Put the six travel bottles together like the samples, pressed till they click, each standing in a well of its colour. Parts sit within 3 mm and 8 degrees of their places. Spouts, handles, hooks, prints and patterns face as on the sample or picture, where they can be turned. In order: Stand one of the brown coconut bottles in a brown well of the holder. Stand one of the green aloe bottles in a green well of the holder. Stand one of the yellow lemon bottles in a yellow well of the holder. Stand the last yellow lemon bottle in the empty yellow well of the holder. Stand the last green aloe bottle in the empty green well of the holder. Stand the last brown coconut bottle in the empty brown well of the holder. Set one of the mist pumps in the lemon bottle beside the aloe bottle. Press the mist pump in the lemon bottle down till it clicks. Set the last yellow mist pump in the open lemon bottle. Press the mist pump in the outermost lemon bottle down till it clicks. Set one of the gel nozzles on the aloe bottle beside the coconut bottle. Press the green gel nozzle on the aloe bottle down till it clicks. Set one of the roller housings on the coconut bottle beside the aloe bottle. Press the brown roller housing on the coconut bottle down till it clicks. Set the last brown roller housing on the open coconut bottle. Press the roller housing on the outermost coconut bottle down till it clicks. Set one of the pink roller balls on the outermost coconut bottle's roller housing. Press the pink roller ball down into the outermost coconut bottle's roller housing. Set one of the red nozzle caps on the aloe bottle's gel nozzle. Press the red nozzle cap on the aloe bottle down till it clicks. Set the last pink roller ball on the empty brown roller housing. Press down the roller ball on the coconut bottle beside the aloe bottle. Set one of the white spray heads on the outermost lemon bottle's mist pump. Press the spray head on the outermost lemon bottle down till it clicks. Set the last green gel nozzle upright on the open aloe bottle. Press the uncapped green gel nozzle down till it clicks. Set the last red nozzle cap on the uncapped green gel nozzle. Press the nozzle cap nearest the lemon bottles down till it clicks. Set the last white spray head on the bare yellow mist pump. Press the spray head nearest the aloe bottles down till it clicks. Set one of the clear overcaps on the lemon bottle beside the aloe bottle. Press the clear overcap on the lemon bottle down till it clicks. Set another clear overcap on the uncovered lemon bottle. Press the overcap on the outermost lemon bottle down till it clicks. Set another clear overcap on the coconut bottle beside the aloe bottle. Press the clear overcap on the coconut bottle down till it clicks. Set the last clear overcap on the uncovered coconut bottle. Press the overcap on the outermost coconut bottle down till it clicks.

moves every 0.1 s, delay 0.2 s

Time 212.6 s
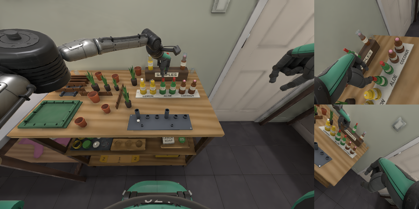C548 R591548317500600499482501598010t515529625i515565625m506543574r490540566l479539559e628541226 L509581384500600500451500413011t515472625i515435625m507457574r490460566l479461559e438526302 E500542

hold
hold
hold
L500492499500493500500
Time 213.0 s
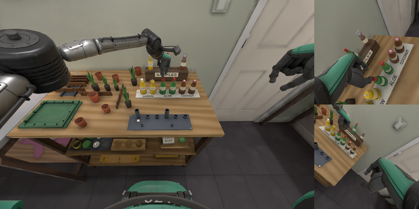C548 R591548317500600499482501598010t515529625i515565625m506543574r490540566l479539559e628541226 L509581384500600500451500413011t515472625i515435625m507457574r490460566l479461559e438526302 E500542

L499484498500486500500
L496479493501482500500
L493478487500482501500
L488481481500482501500
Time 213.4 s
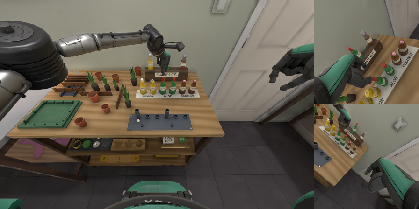C548 R591548317500600499482501598010t515529625i515565625m506543574r490540566l479539559e628541226 L509576382501600501466501406011t515472625i515435625m507457574r490460566l479461559e438521302 E500542

Re500499500 L486486476500482500500e486477492
L484492473499481500500e486479492
L484496472499482500500e487483492
L484500471499482500500
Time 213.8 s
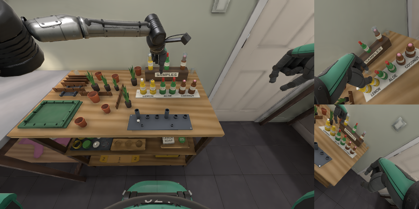C548 R591548317500600499482501598010t515529625i515565625m506543574r490540566l479539559e628541226 L503570373500600501493501400011t515472625i515435625m507457574r490460566l479461559e432511299 E500542

L483504471499482500500
L484503472499482500500
L484506472499482501500
L484507472499481501500
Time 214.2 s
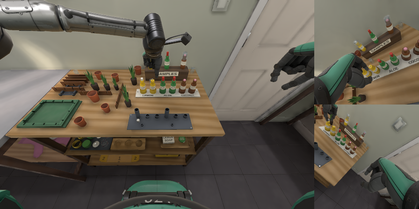C548 R591547316500600499482501598010t515529625i515565625m506543574r490540566l479539559e628540226 L496569360501600501519501402011t515472625i515435625m507457574r490460566l479461559e427506295 E500542

L484508472499481500500e497492496
L484510472499482500500e498494497
L485510472499482501500
L484512472499482501500
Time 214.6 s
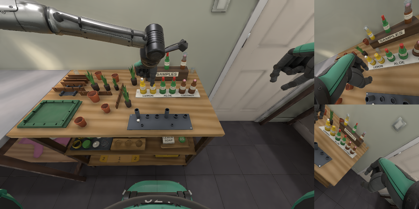C548 R591548317500600500482501598010t515529625i515565625m506543574r490540566l479539559e628540226 L490573349501600501545501411011t515472625i515435625m507457574r490460566l479461559e424504294 E500542

L485511473499482500500
L485512474499481500500
L485513474499481500500
L485515473499482500500e500503501
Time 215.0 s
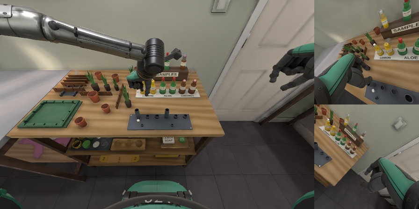C548 R591548317500600499482501598010t515529625i515565625m506543574r490540566l479539559e628540226 L483578338500600501567501426011t515472625i515435625m507457574r490460566l479461559e423504294 E500542

L486516474499482500500e500502501
L487518477499483501500
L489523481499484501500
L494531489499490500500
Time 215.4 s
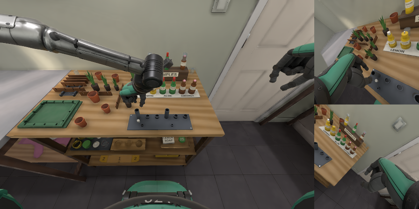C548 R591548317500600500482501598010t515529625i515565625m506543574r490540566l479539559e628540226 L476587326500600501586500449011t515472625i515435625m507457574r490460566l479461559e423506295 E500542

L498537496
L500534499500500500500
L500525500
L500513500
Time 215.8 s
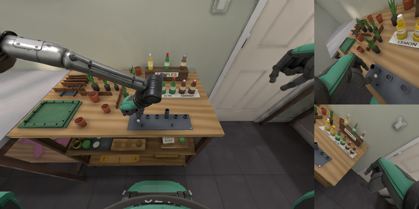C548 R591548317500600499482501598010t515529625i515565625m506543574r490540566l479539559e628540226 L475599324500600500589500454011t515472625i515435625m507457574r490460566l479461559e425514298 E500542

hold
hold
hold
L500505500
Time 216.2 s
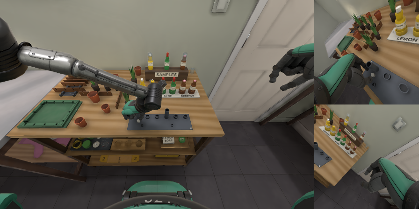C548 R591548317500600499482501598010t515529625i515565625m506543574r490540566l479539559e628541226 L475603324500600500589500454011t515472625i515435625m507457574r490460566l479461559e425516298 E500542

L501510500e506502502
L501513500
L500513500
L499511500
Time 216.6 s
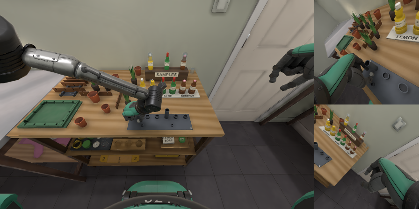C548 R591548317500600499482501598010t515529625i515565625m506543574r490540566l479539559e628540226 L476607324500600500589500454011t515472625i515435625m507457574r490460566l479461559e427517299 E500542

L500508500
hold
hold
hold
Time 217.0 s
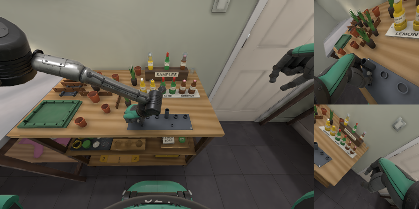C548 R591548317500600499482501598010t515529625i515565625m506543574r490540566l479539559e628540226 L476610324500600500589500454011t515472625i515435625m507457574r490460566l479461559e428519300 E500542

Lt500494500i500504500
hold
Lt500494500i500505500
Lt500495500i500505500
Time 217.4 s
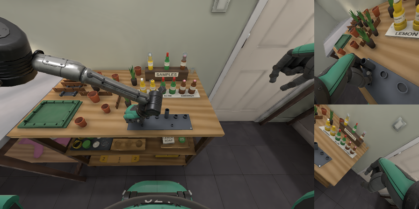C548 R591548317500600499482501598010t515529625i515565625m506543574r490540566l479539559e628540226 L476610324500600500589500454005t515467625i515438625m507457574r490460566l479461559e428519300 E500542

Lt500498499i500501499
Lt501494498i501505498m500500499r500500499l500500499
L500493500m500500497r500500497l500500497
L500479500
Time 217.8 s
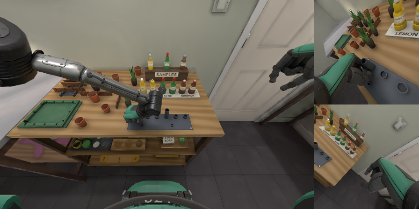C548 R591548317500600499482501598010t515529625i515565625m506543574r490540566l479539559e628540226 L476610324500600500589500454002t515465625i516440625m507456574r490460566l479461559e428519300 E500542

L500464500i501506499m500500497r500500497l500500497
L499454501m500500497r500500497e492477491
Re500500500 L503457512m500500497l500499498e497477492
L509468530
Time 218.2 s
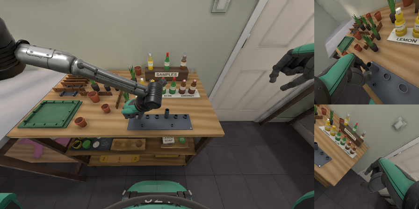C548 R591548317500600499482501598010t515529625i515565625m506543574r490540566l479539559e628541226 L476597324500600501589500454002t515465624i516440626m507456570r490460562l479461556e424513297 E500542

L514481543499499501500m500500497r500499498l500499498
L516484550
L515489550500499500500
L515490550e528508507
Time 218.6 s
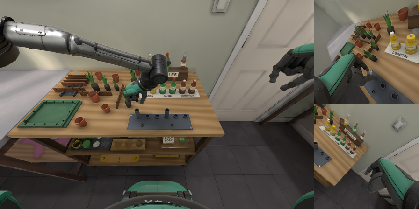C548 R591548317500600499482501598010t515529625i515565625m506543574r490540566l479539559e628540226 L480586340499600499589500455002t515465624i516440626m507456567r490459559l478459553e430510298 E500542

L515492550501499500500e534508506
L516493550
L516495549501499500500
L515496546
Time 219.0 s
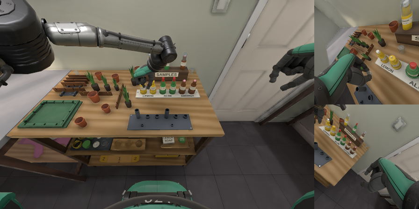C548 R591548316500600499482501598010t515529625i515565625m506543574r490540566l479539559e628540226 L488581364499600499590500456002t515465624i516440626m507456566r490459559l478459553e445514301 E500542

L511500537e538529500
L508503527502500500500e533528498
L504506516502499500500e523519496
Le510508498
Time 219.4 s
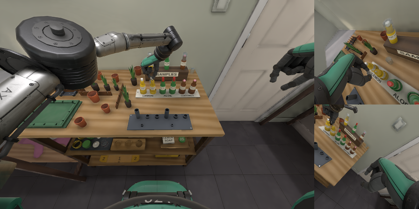C548 R591548317500600499482501598010t515529625i515565625m506543574r490540566l479539559e628540226 L492581378500600499590500457002t515465624i516440626m507456566r490459559l478459553e461525301 E500542

hold
hold
hold
L500503500500502500500
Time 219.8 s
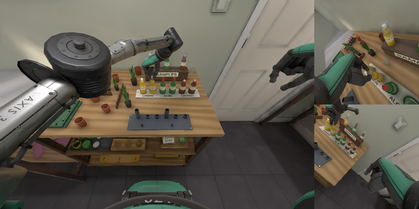C548 R591548317500600499482501598010t515529625i515565625m506543574r490540566l479539559e628540226 L492582379500600500591500458002t515465624i516440626m507456566r490459559l478459553e464527300 E500542

L500506500499504500500
L500508500e497507501
L500508500e499510501
L500507500e500508501
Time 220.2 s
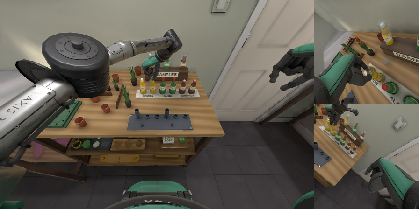C548 R591548317500600499482501598010t515529625i515565625m506543574r490540566l479539559e628540226 L492584379500600499589500454002t515465624i516440626m507456566r490459559l478459553e463528301 E500542

L500505500e500505500
Le500503500
hold
hold
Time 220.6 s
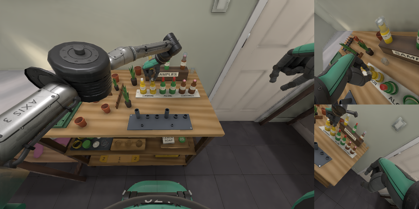C548 R591548317500600500482501598010t515529625i515565625m506543574r490540566l479539559e628540226 L492586380500600500589500455002t515465624i516440626m507456566r490459559l478459553e463531301 E500542

hold
L500500499
hold
hold
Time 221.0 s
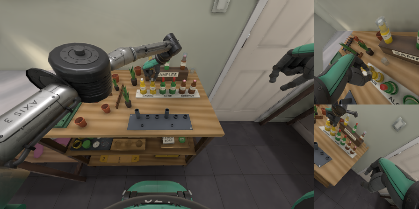C548 R591548317500600499482501598010t515529625i515565625m506543574r490540566l479539559e628541226 L492587379500600500589500455002t515465624i516440626m507456566r490459559l478459553e463531301 E500542

L500500500
hold
hold
Lt500497499i500503499
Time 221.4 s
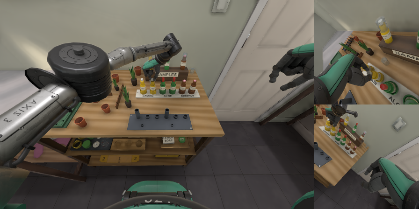C548 R591548317500600499482501598010t515529625i515565625m506543574r490540566l479539559e628541226 L492587379500600500589500455002t515465624i516440626m507456566r490459559l478459553e463531301 E500542

L500499500t500501500i500501500e499504500
L500498500i500499500e499505501
L500498500t500501500i500498500e499503500
L500495499t500502500i500497500
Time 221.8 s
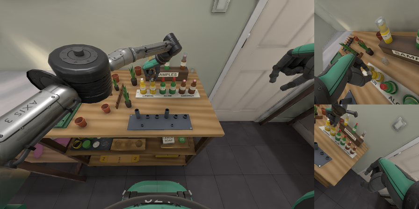C548 R591548317500600499482501598010t515529625i515565625m506543574r490540566l479539559e628540226 L492586379500600499589500455004t515467625i516440626m507456566r490459559l478459553e462532301 E500542

L500492499t500503500i500497500
L499491500t500504500m500500501r500500501l500500501
L499491500500502500500t500502500i499499500m500499503r500501504l501502503
L500493501500508500500m500499504e487499503
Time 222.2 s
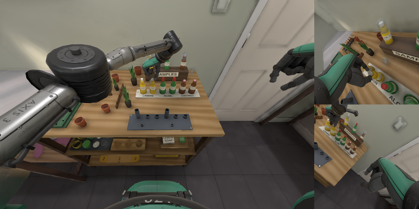C548 R591548317500600499482501598010t515529625i515565625m506543574r490540566l479539559e628540226 L492583379500600500589500454008t515470625i516436626m507456566r490459559l478459553e462531301 E500542

L501495501500515500500m499499504r500500504l501501503e477501504
L501498501500519500500r500500502
L500499502500520500500m500500502r500500502l500500502
L500500502500520500500m500500502r500500502l500500502
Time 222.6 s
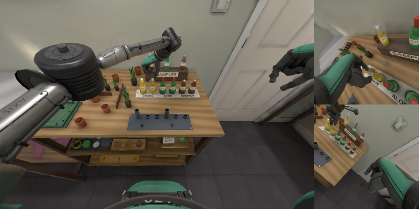C548 R591548317500600499482501598010t515529625i515565625m506543574r490540566l479539559e628541226 L493582380499600500579500439010t515471625i515436626m506455571r490460564l479461557e454531302 E500542

L501499502500519499500
L501499501500519499500
L501499501500520500500m500501501
L501500502500520500500
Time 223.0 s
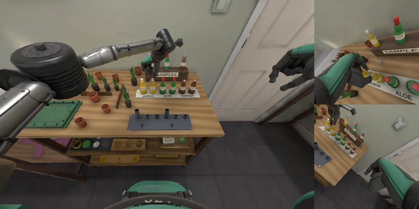C548 R591548317500600499482501598010t515529625i515565625m506543574r490540566l479539559e628541226 L493582381499600500558500419010t515471625i515436626m506455573r490460566l479461559e444531303 E500542

L501500502500519499500m500501501e482497499
L500500501500519499500
L500499501500519500500m500500501
L501500502500519500500
